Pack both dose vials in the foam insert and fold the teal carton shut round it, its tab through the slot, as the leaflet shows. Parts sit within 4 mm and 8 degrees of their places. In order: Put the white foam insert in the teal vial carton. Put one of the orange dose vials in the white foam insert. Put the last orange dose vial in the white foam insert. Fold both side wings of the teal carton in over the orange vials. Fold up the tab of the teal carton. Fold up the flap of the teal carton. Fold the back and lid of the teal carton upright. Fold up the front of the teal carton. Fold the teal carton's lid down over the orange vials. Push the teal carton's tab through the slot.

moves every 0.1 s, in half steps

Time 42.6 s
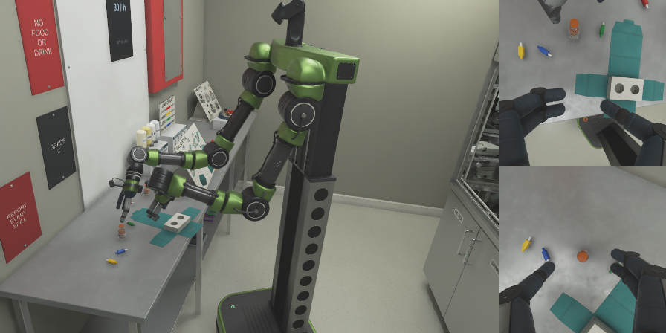C524 R384697563468594487465501594082t500450645i512549647m488549647e474652624 L425688552472594520537491593045t500532629i512470631m488470631e517660534

R500518498t500512500i500489500m500488500
R499536496t500512500i500489500
R499550496t500512500i500489500m500488500
R499560496502500502500t500502500i500499500m500498500
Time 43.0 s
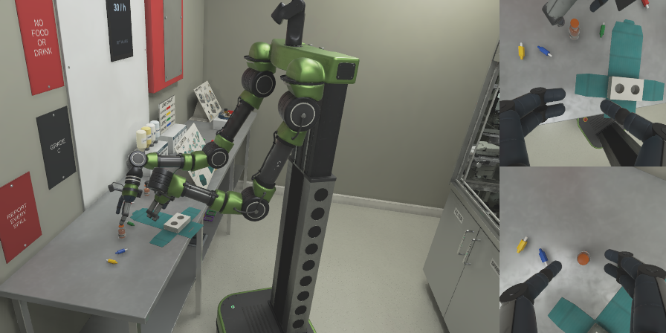C524 R384703562468594487465501594060t500462645i512539647m488538647e473652624 L425688552472594520537491593045t500532629i512470631m488470631e517660534

R499560496t500506499i500496499m500496499
R500554498t500501500i500499500m500499500
R502548500t500504500i500496500m500497500
R502536500t500501500i500497500
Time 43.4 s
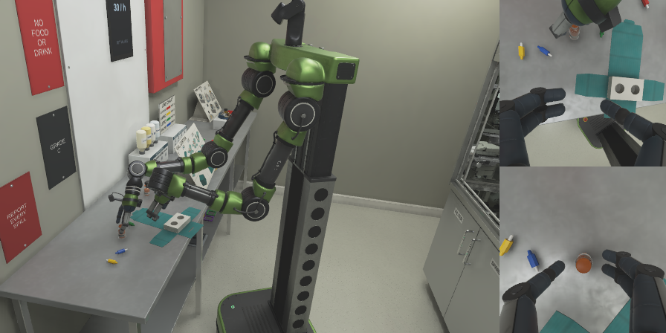C524 R383714562468594488465500594054t500465645i512536647m488535646e473651623 L425688552472594520537491593045t500532629i512470631m488470631e517660534

R502522502t500503500i500498500
R502510502t500506499i500496499m500495499
Rt500500501i500499500m500499500
Ri500499500
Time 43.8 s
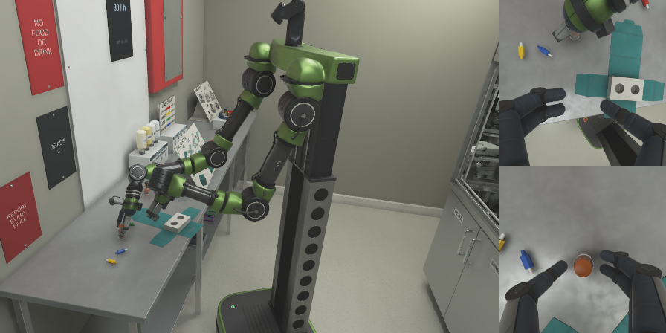C524 R383717562468594488465500594046t500469645i512533646m488532646e472651623 L425688552472594520537491593045t500532629i512470631m488470631e517660534

R502498500t500497501
Rt500498500
Rt500505499i500496500m500496500
Rt500513500i500488500m500488500
Rt500512500
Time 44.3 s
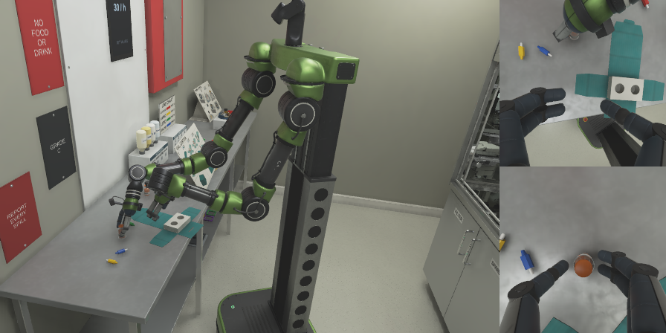C524 R383717562468594488465500594036t500473646i512527647m488527647e472651623 L425688552472594520537491593045t500532629i512470631m488470631e517660534

Rt500512500i500488500m500488500
Rt500505500i500495500m500495500
Ri500495500m500495500
Ri500499500m500499500
Rt500505498i500497499m500496499
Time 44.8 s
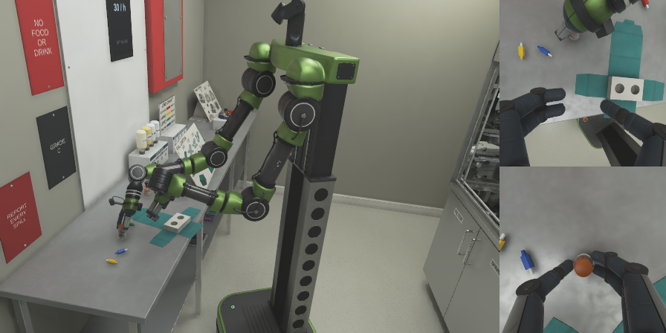C524 R383717562468594488465500594024t500479646i512520647m488521647e472651623 L425688552472594520537491593045t500532629i512470631m488470631e517660534

Rt500509497i500495498m500494498
Rt500510496i500494498m500493497
hold
Ri500494498m500492498
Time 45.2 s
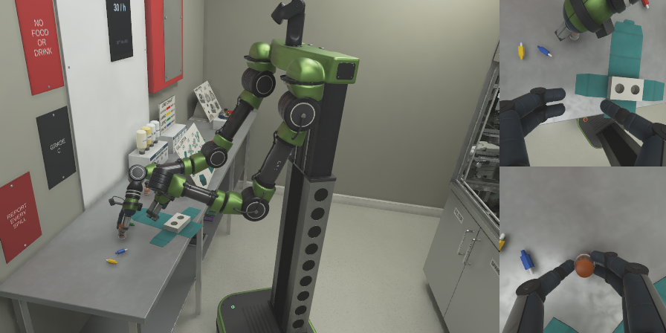C524 R383717562468594488465500594022t500481645i512520646m488521646e472651623 L425688552472594520537491593045t500532629i512470631m488470631e517660534

R502496502m500492498
R502488502
R504478501
R513462506
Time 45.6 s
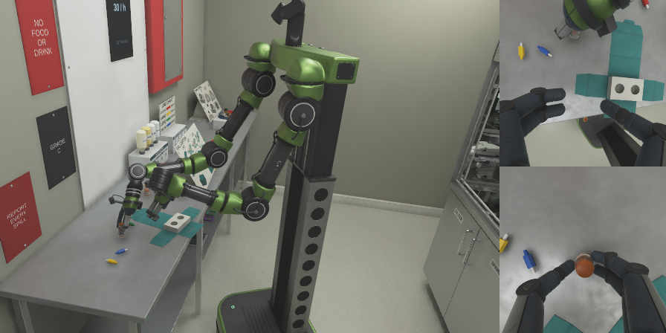C524 R383716562468594488465500594022t500481645i512520646m488521647e473651623 L425688552472594520537491593045t500532629i512470631m488470631e517660534

R527450511
R551452523500502498500
R575460533500506498500
R600476542500510498500
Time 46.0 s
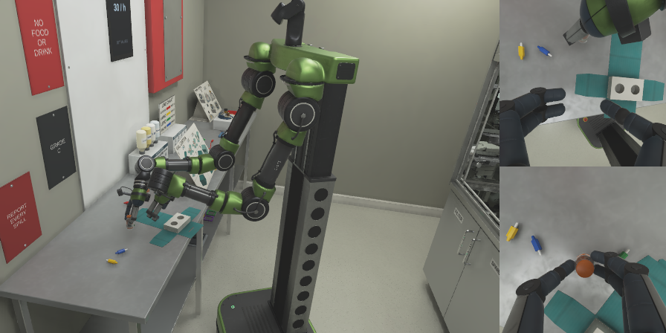C524 R393707566468594489467500594022t500481645i512520646m488521647e481656627 L425688552472594520537491593045t500532629i512470631m488470631e517660534

R613488548502512498500
R620496551502514498500
R620500551502514498500
R618500551500514498500
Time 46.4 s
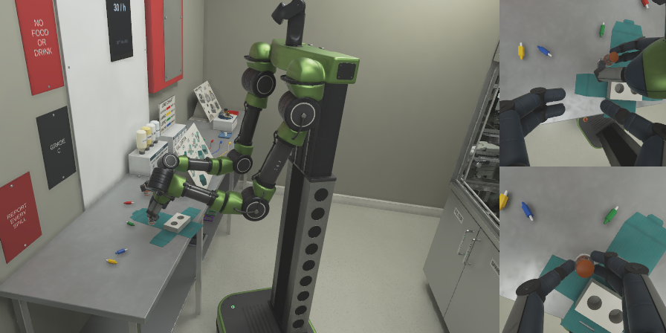C524 R412706574468594491474500597022t500481645i512520646m488521647e501663636 L425688552472594520537491593045t500532629i512470631m488470631e517660534

R615500549500514498500
R606504545502512498500
R591508538502508498500
R562512525
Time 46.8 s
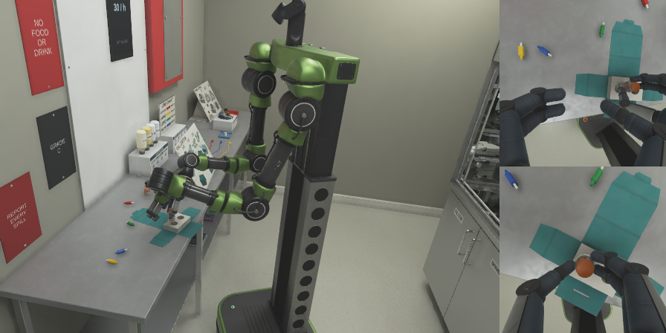C524 R433707583469595494482500598022t500481645i512520646m488521647e520665646 L425688552472594520537491593045t500532629i512470631m488470631e517660534

R536512516
R516508507
hold
hold
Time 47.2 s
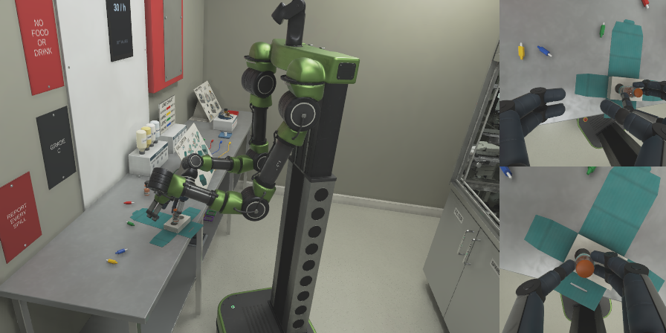C524 R435709585469595494482500598022t500481645i512520646m488521647e524665649 L425688552472594520537491593045t500532629i512470631m488470631e517660534

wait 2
R500500498
R495502497
R491504496500502502500
R493504497
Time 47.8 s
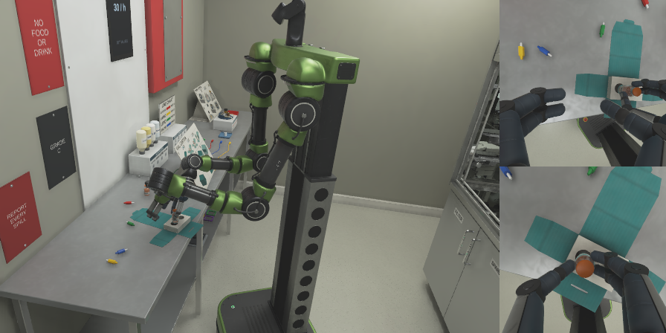C524 R434709584469595494482500598022t500481645i512520646m488521647e523665648 L425688552472594520537491593045t500532629i512470631m488470631e517660534

R496504499t500507498i500493498m500491497
R500504498
R500504500
R502504500
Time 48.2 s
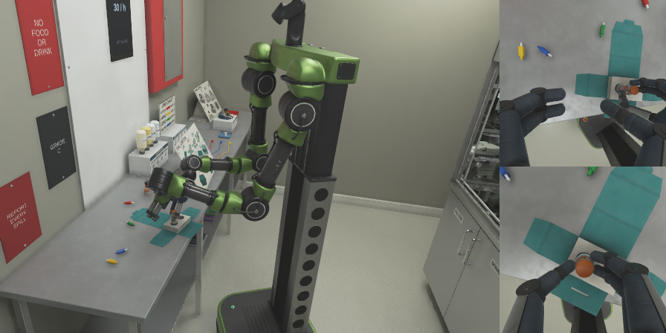C524 R434710584468595495483500598022t500481645i512520646m488520646e523665648 L425688552472594520537491593045t500532629i512470631m488470631e517660534

R502504500
R502504500
R502506500
R502510502
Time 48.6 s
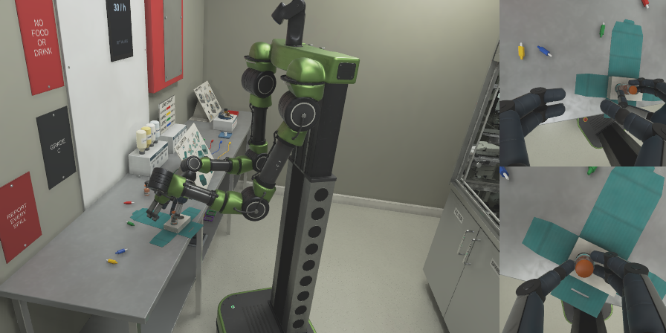C524 R434711584468595495483500599022t500481645i512519646m488520646e523665648 L425688552472594520537491593045t500532629i512470631m488470631e517660534

R502512502
R502512502
R500512500
R502512500
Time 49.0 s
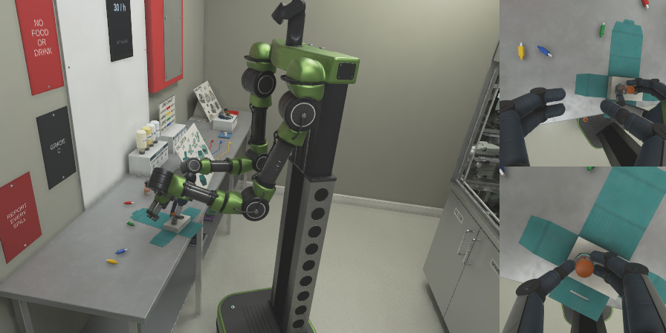C524 R434714584468595495483500598022t500481645i512519646m488520646e523665648 L425688552472594520537491593045t500532629i512470631m488470631e517660534

R502512500
R502512502
hold
hold
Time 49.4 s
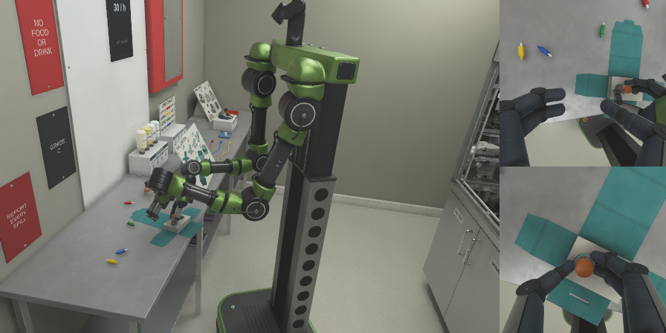C524 R434716584468595495483500599022t500481645i512519646m488520646e523665648 L425688552472594520537491593045t500532629i512470631m488470631e517660534

hold
Rt500506498i500495498m500494498
Rt500502500i500498500m500498500
Rt500499500i500501500m500501500
Rt500498500i500502500m500502500
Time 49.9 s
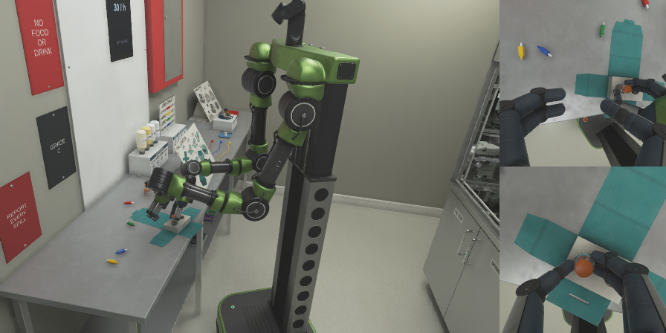C524 R434716584468595495483500598024t500480646i512520647m488521647e523665648 L425688552472594520537491593045t500532629i512470631m488470631e517660534

R502500500t500497500i500504500m500504500
Rt500496500i500505500m500505500
Rt500488500i500511500m500513500
Ri500510500m500515500
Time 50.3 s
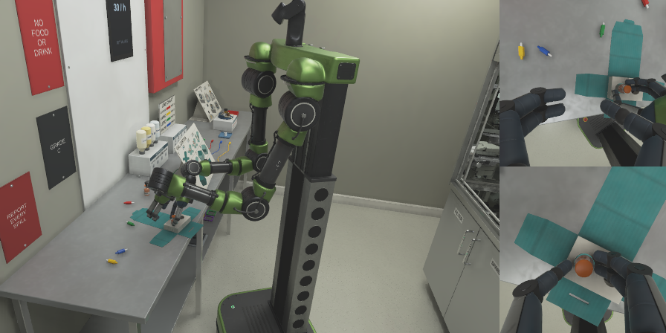C524 R434716584468595495483500598034t500474646i512525647m488526646e523665648 L425688552472594520537491593045t500532629i512470631m488470631e517660534

Rm500514500
Rm500510500
R502498500
R502488500
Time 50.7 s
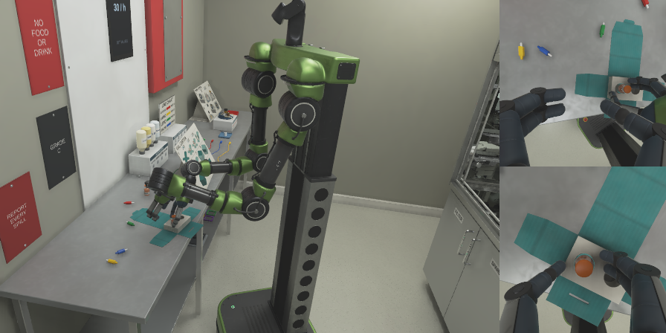C524 R434716584468595495483500598052t500466646i512533647m488539646e523665648 L425688552472594520537491593045t500532629i512470631m488470631e517660534

R500476502m500498500
R497456507m500494500
R489444518500502500500
R473446540500510500500m500495500
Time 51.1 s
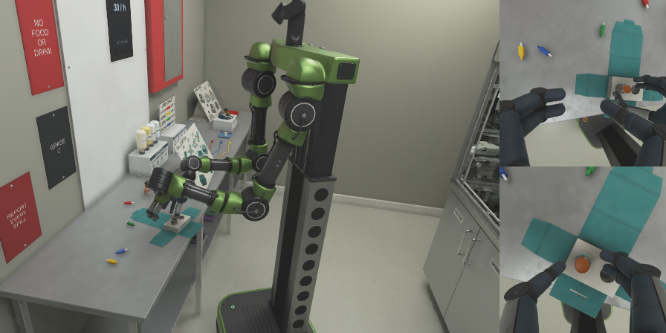C524 R433710585468595495483500599051t500466646i512533647m488536647e523665648 L425688552472594520537491593045t500532629i512470631m488470631e517660534

R457458563500522500500
R443474584500542500500
R433486598500560500500
R426496606502572502500
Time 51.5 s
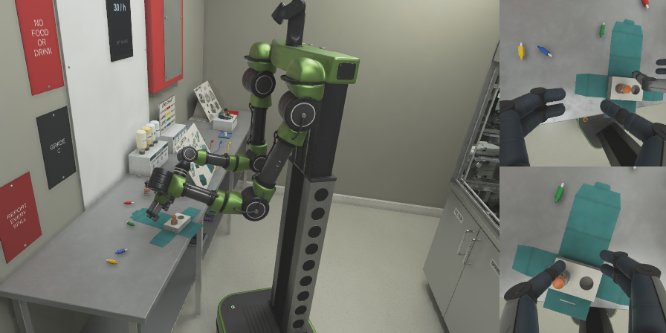C524 R423704599468595501505500600050t500466646i512533647m488533647e521665646 L425688552472594520537491593045t500532629i512470631m488470631e517660534

R425498608502576502500
R425500608502578502500
R423498608503580504500
R423500608503582504500
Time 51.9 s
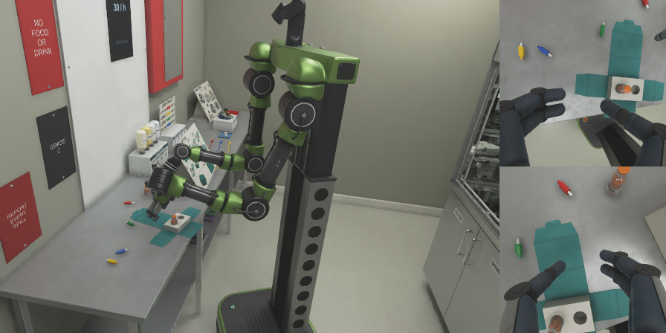C524 R409704619473595517551500586050t500466646i512533647m488533647e516665644 L425688552472594520537491593045t500532629i512470631m488470631e517660534

R423498608503580504500
R424500606502576502500
R426502604502568502500
R432506594502552502500
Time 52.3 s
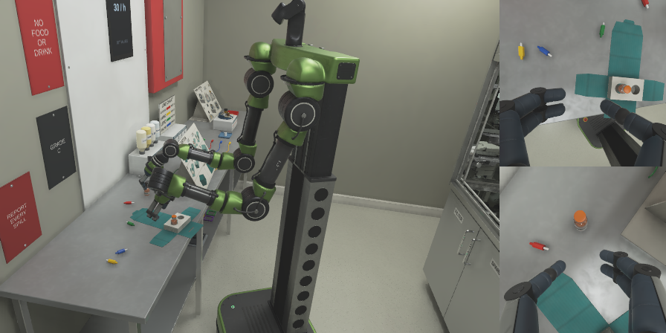C524 R395704638483595528585499553050t500466646i512533647m488533647e504664643 L425688552472594520537491593045t500532629i512470631m488470631e517660534

R443510584502536502500
R459510563
R473508542
R488502521
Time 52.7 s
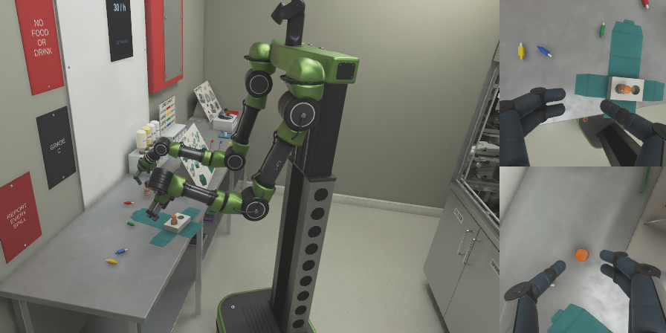C524 R386706651488594531592499539050t500466646i512533647m488533647e496663644 L425688552472594520537491593045t500532629i512470631m488470631e517660534

R496500509
R500498502500500502500
hold
hold
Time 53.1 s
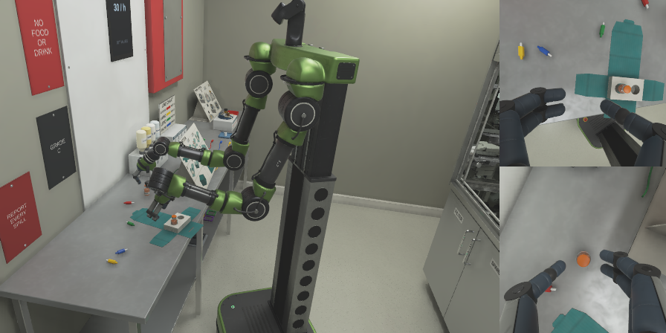C524 R385706652487594531592500539050t500466646i512533647m488533647e495663644 L425688552472594520537491593045t500532629i512470631m488470631e517660534

hold
hold
R504498497
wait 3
R502506500
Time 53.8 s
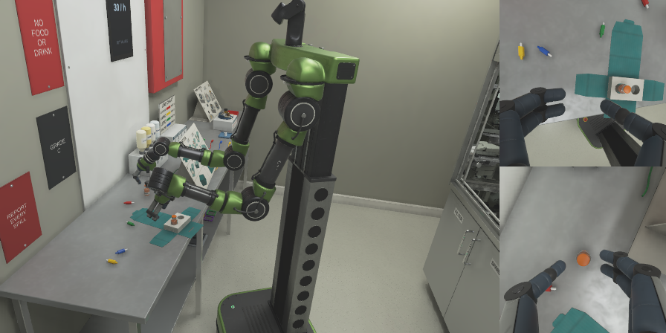C524 R386706652487594531592500539050t500466646i512533647m488533647e495663644 L425688552472594520537491593045t500532629i512470631m488470631e517660534

R500514502
R500526502
R499534504502502502500
R500538502
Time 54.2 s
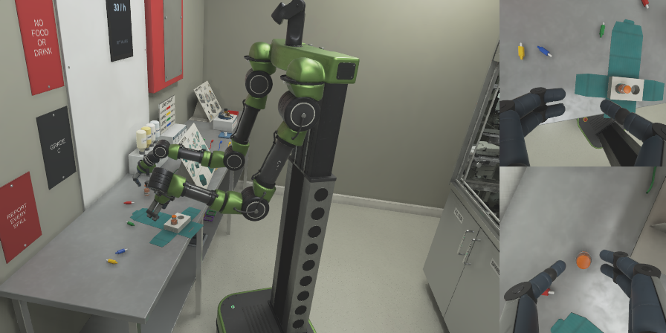C524 R385711652487594531592500538050t500466646i512533647m488533647e495663644 L425688552472594520537491593045t500532629i512470631m488470631e517660534

R500538500
R502530500
R502520500
hold
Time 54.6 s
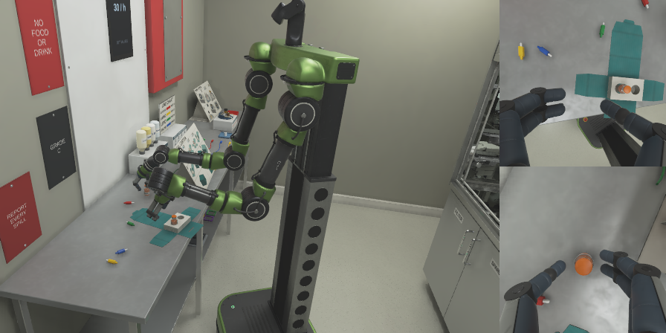C524 R385717653487594532593500538050t500466646i512533647m488533647e495663644 L425688552472594520537491593045t500532629i512470631m488470631e517660534

hold
hold
Rt500504500i500496500m500496500
Rt500512500i500488500m500488500
Rt500512500i500488500m500488500
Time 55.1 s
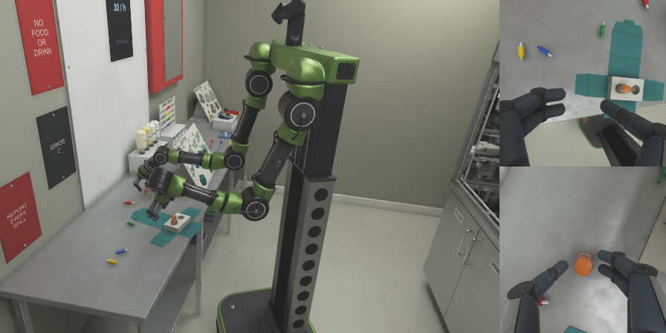C524 R385717653487594532593500538038t500472646i512527647m488528647e495663644 L425688552472594520537491593045t500532629i512470631m488470631e517660534

Rt500512500i500488500m500488500
Rt500502500i500499500m500499500
Rt500505499i500496499m500496499
Rt500507497i500494498m500495498
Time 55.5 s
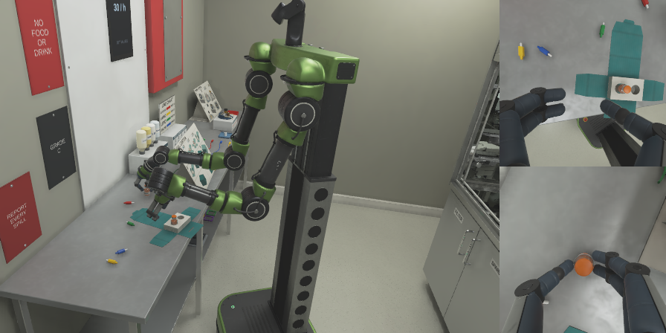C524 R385717653487594532593500538025t500479645i512521647m488521646e495663644 L425688552472594520537491593045t500532629i512470631m488470631e517660534

Rt500510497i500492498m500493498
Rt500508497
hold
Rt500507498
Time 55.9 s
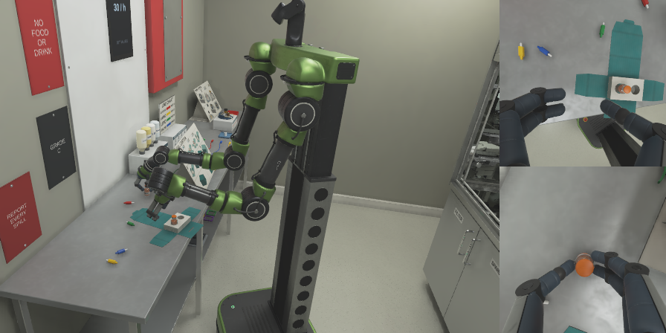C524 R385717653487594532593500538022t500481645i512520647m488520646e495663644 L425688552472594520537491593045t500532629i512470631m488470631e517660534

hold
hold
R502490500
R504478499
R511462492500498500500
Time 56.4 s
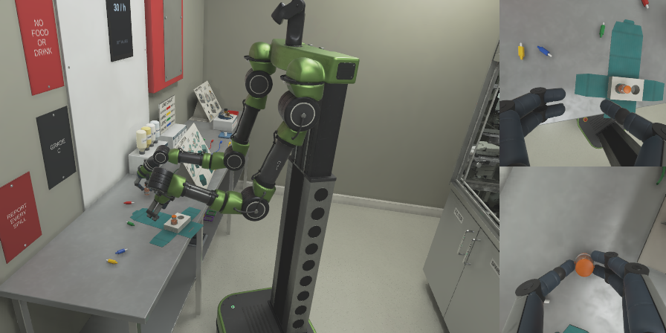C524 R385716653487594532593500538022t500481645i512520647m488520646e495663644 L425688552472594520537491593045t500532629i512470631m488470631e517660534

R521450482500494500500
R540450462500484500500
R559460444500470498500
R576476429500452498500
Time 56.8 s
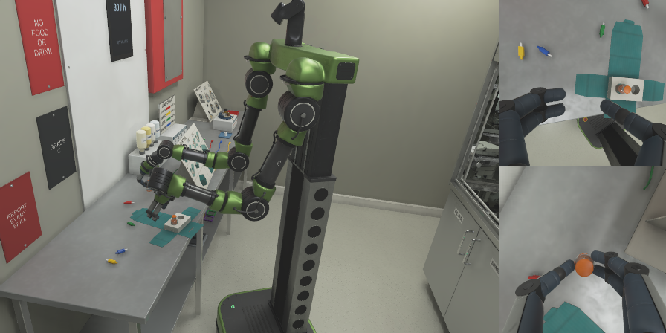C524 R391708647484594531589500546022t500481645i512520647m488520646e502664643 L425688552472594520537491593045t500532629i512470631m488470631e517660534

R586488418498440498500
R591494413498432498500
R593498411498428498500
R591498411498426498500
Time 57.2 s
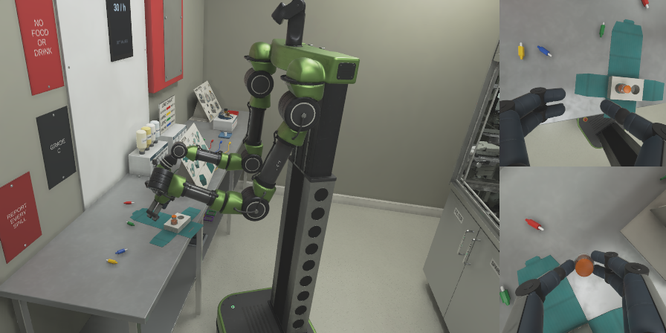C524 R407706631474594522563499577022t500481645i512520647m488520646e517665644 L425688552472594520537491593045t500532629i512470631m488470631e517660534

R591500411498426498500
R591500411498428498500
R591500411498428498500
R591500411497428496500
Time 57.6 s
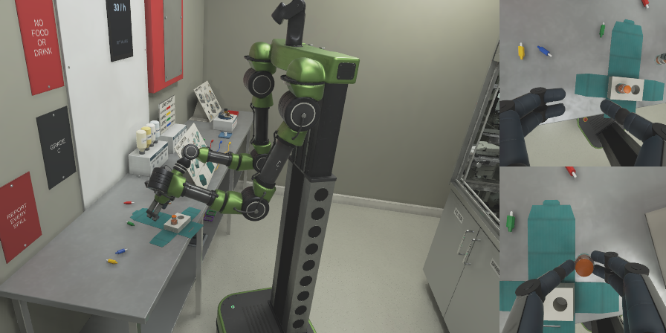C524 R421706617468594510529499596022t500481645i512520647m488520646e528664647 L425688552472594520537491593045t500532629i512470631m488470631e517660534

R590500414497432496500
R581504422498444498500
R569508434498458498500
R548512454500476498500
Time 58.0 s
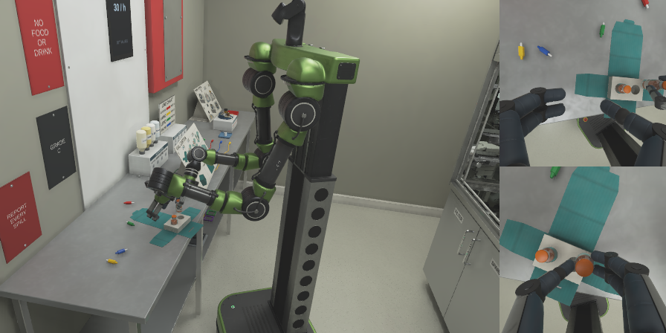C524 R436706602468595497490500599022t500481645i512520647m488520646e533663651 L425688552472594520537491593045t500532629i512470631m488470631e517660534

R528512474
R512506488
R505502495
hold
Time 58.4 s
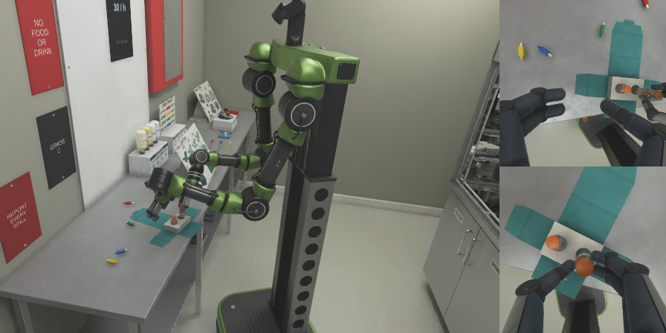C524 R441708597469595495482500598022t500481645i512520647m488520646e534663652 L425688552472594520537491593045t500532629i512470631m488470631e517660534

hold
hold
R500500502498498500500
R496502501
R492504500
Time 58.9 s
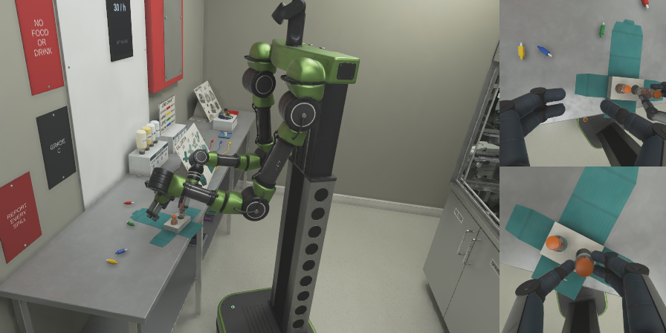C524 R440709597469595493482501598022t500481645i512520647m488520646e534663652 L425688552472594520537491593045t500532629i512470631m488470631e517660534

R492504500
R494504499
R496504501
R498504500
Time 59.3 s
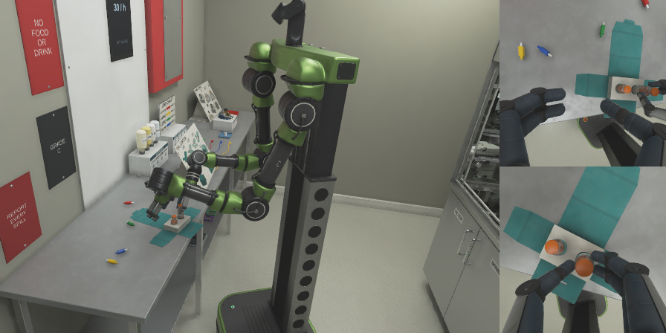C524 R439710597469595493482501598022t500481645i512520647m488520646e532664651 L425688552472594520537491593045t500532629i512470631m488470631e517660534

R502504500
R502504500
R502506500
R502506502
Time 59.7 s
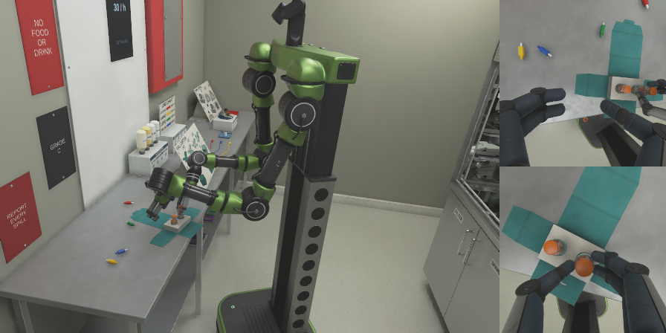C524 R439711597469595493482501598022t500481645i512520647m488520646e532664651 L425688552472594520537491593045t500532629i512470631m488470631e517660534

R502508502
R502510500
R502512500
R502512500
